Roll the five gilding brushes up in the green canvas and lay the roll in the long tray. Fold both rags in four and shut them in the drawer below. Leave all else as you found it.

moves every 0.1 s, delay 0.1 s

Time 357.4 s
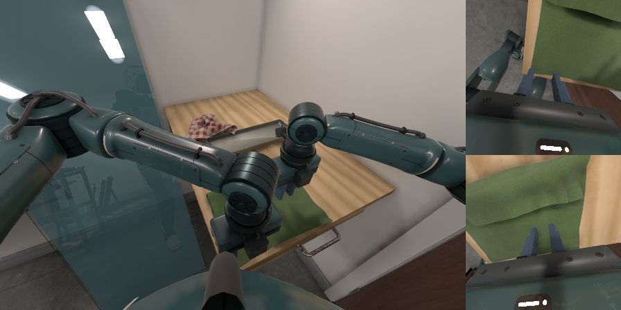C542 R537598322500600501591500541027e605555298 L508598288500600500591500541036e436536310 E498542

R527502482499500500503 L503503493
R526503481 L503504494
R525504480500500500504 L502505495e502499501
R525505480 L501506497
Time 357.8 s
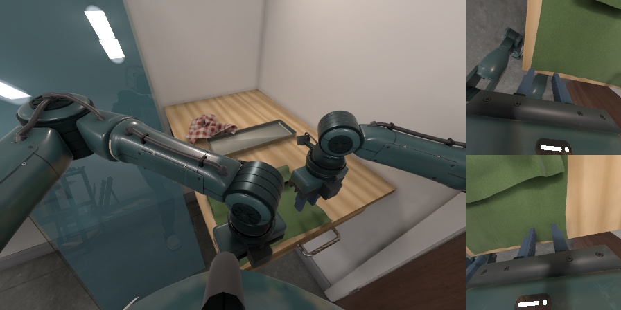C542 R550599314500600501591500541035e619553286 L509600285500600500591500541036e439537311 E498542

R525506480 L501506498
R519507484 L501506499
R511510490499500500500 L500505499
R504509496 L500503500
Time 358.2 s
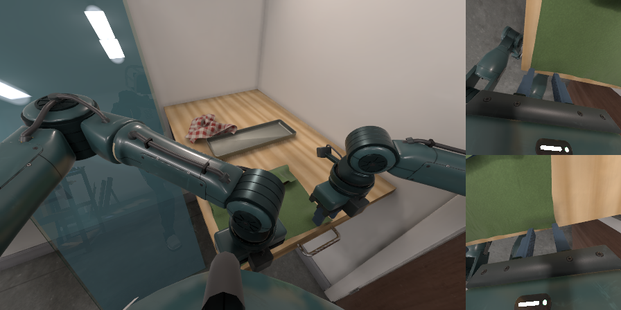C542 R558602307500600501591500541035e626552276 L509602285500600500591500541036e440538311 E498542

hold
hold
hold
R500501500 L499502501
R500502501 L499504501
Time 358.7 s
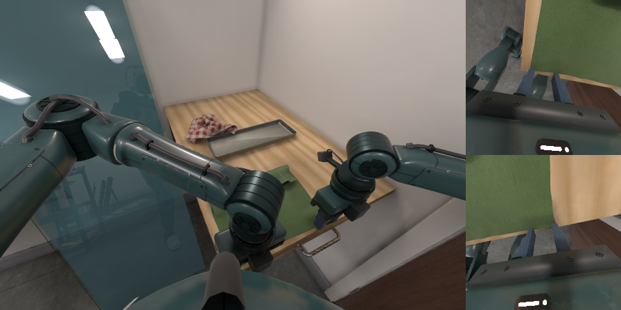C542 R558603307500600500591500541035e626552275 L509603285500600500591500541036e440538311 E498542

R499503501 L499504502
R499503501 L499503502
hold
L500501500
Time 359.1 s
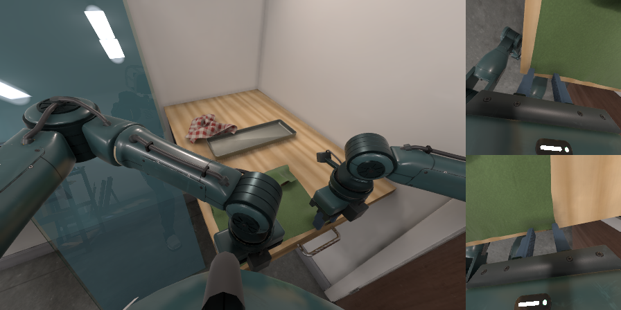C542 R558604307500600500591500541035e626553276 L509604285500600500591500541036e439539311 E498542

L500501500
hold
hold
R500501500 L500501501
R500503500 L500502501
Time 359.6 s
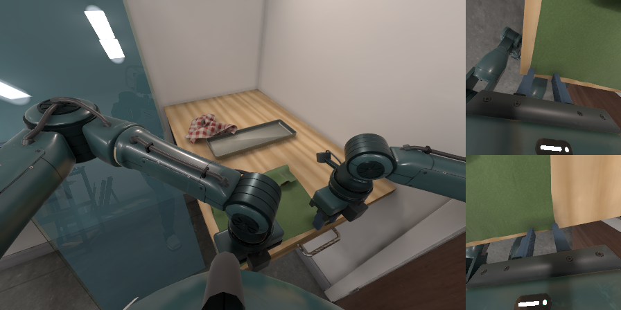C542 R558604307500600500591500541035e626553276 L509605285500600500591500541036e439539311 E498542

R500503500 L500503501
R500503500 L500503500
R500503500 L500503500500499500497
R501503500
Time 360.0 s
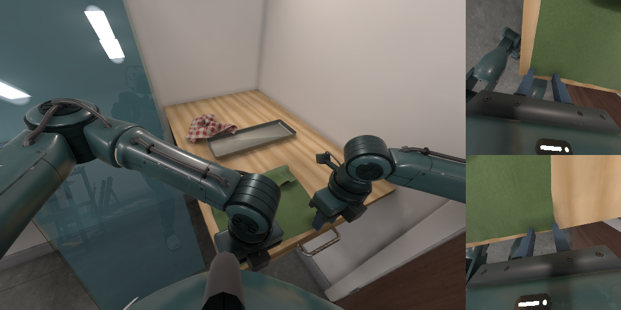C542 R558605307500600500591500541035e626553276 L509605286500600500591500541035e439540311 E498542

R501504500
R500504500500500500494 L499503500500500500497
R500503500 L500503500
R499503499499501500490 L501503501499500500495
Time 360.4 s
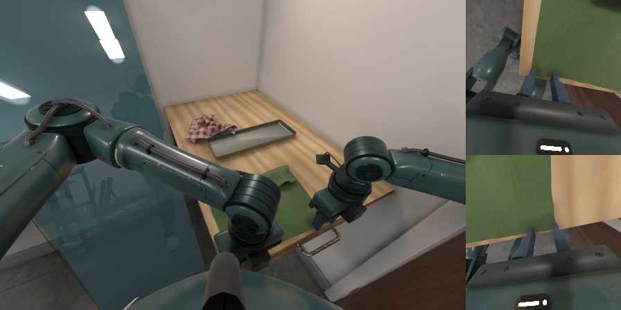C542 R558605307500600501591500541029e626553276 L509605286500600501591499541030e439540311 E498542

R498503499499501500496 L502503501
R498503499500500500497 L502502501500500500495
R498503499 L503502501
R498502499499500499495 L502502501500500500496
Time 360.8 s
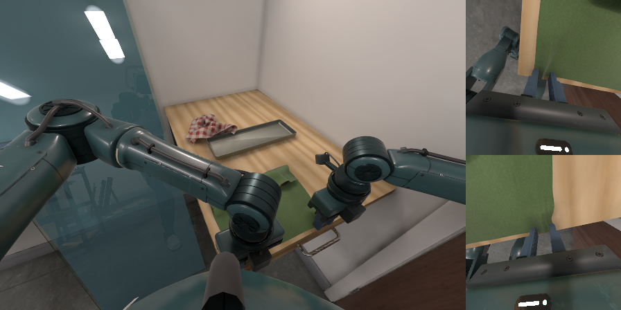C542 R557605307499600501591500541021e626553276 L510605286500600500591499541020e440540311 E498542

R498503498 L503503501
R498503498500500500496 L502502501499500500495
R497503498 L503502501
R498503499499500500497 L502503501500500500497
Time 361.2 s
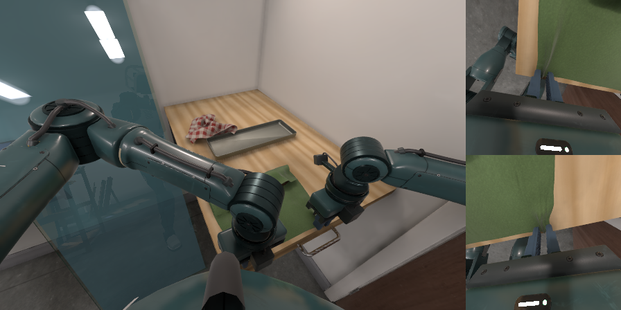C542 R556605307500600501591500541012e625554277 L511605287500600500591500541012e440540311 E498542

R498503498 L502503501
R498503498500500500497 L502502501500500500497
R497503498 L503502502
hold
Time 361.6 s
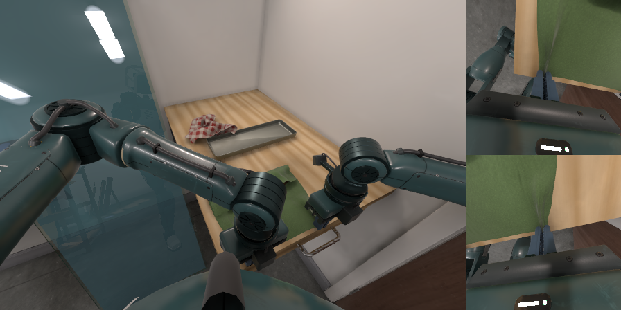C542 R555605306500600501591500541002e625554277 L512605287500600500591499542002e441540311 E498542

R497503498 L502503501
L502503501
L502502501
hold
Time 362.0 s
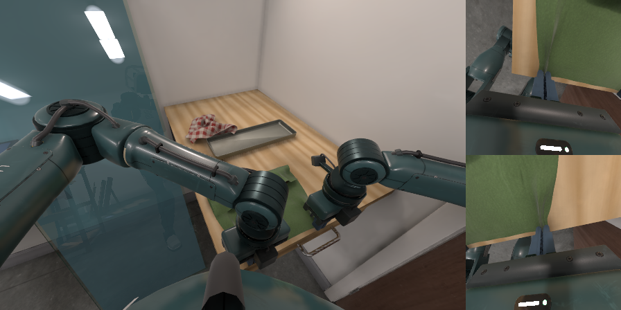C542 R555605306500600501591500541002e624554278 L512605287500600500591499542002e442540311 E498542

hold
L501503500
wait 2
R501501499498500500500 L500501499498500500500
R503498499496499499500 L499499496497501499500
